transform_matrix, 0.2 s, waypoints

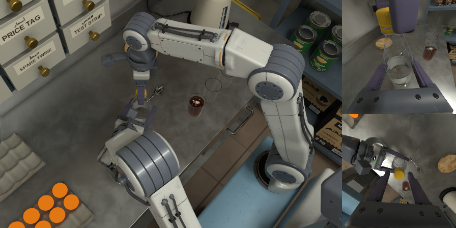R 703 -53 1138, 0 0 -100, 71 -71 0, 52. L 710 -71 1022, 37 -83 -42, -91 -40 0, 61. Camera 365 294 1929, 26 -39 -88, -74 -67 8
right matrix: 0.706 0.709 -0.002 0.703 0.709 -0.706 0.004 -0.053 0.001 -0.004 -1.000 1.138; gripper: 0.052
left matrix: 0.171 -0.915 0.366 0.710 -0.388 -0.405 -0.828 -0.071 0.905 0.000 -0.425 1.022; gripper: 0.061

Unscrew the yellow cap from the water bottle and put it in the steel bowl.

right matrix: 0.706 0.709 -0.002 0.703 0.709 -0.706 0.004 -0.054 0.001 -0.004 -1.000 1.138; gripper: 0.015
left matrix: 0.171 -0.914 0.366 0.710 -0.388 -0.405 -0.828 -0.071 0.905 0.000 -0.425 1.022; gripper: 0.051
